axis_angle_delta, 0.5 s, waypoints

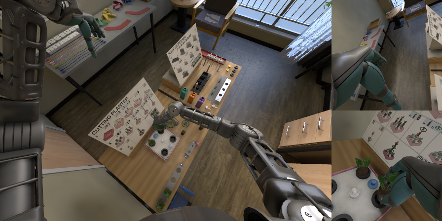R 425 -6 127, -28 2 -96, 18 98 -3, 26, tips 15 24 124, 24 64 125, 6 66 125, -10 43 56. L 680 185 600, 0 0 -100, -98 18 0, 96, tips 15 12 123, 21 -106 124, 4 -106 125, -13 -107 122. Base. Head -10 66. Camera 219 -10 894, 40 -7 -91, -17 -99 0

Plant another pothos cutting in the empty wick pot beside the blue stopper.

right position: 0.0 0.0 -3.4; rotation: -0.37 -0.17 0.91 0.4; gripper: 1.1; thumb: 0.1 1.7 -0.4; index: -0.1 -0.8 -0.2; middle: 0.0 -0.7 -0.2; ring: 0.0 -0.1 0.0
left position: 0.0 0.0 0.0
base: 0.0 0.0 0.0
head: 0.2 -0.1
